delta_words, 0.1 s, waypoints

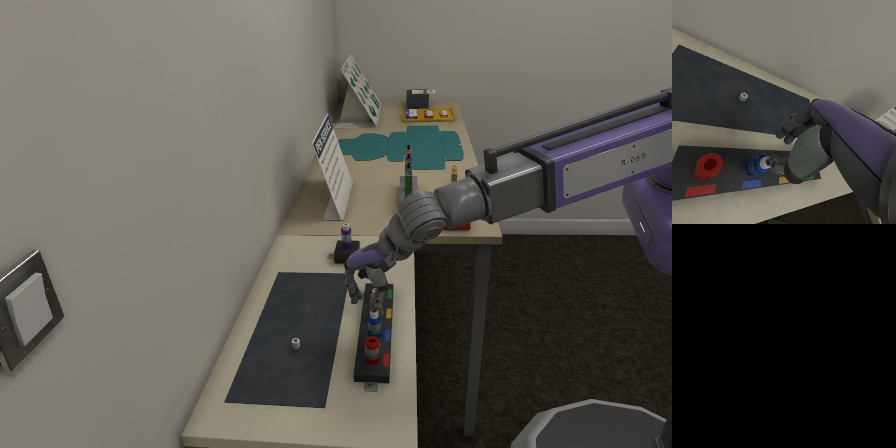R 22 579 803, 0 100 0, -80 0 60, 26, tips 15 27 122, 23 68 123, 6 68 123, -8 31 78, -19 32 70. Base. Camera 671, -3 46 89, 100 6 0

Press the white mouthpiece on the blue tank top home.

R down 6 near 1 tipaway 0 open 1t500500501i500500500m500501500r500499499l500500501 B500500500
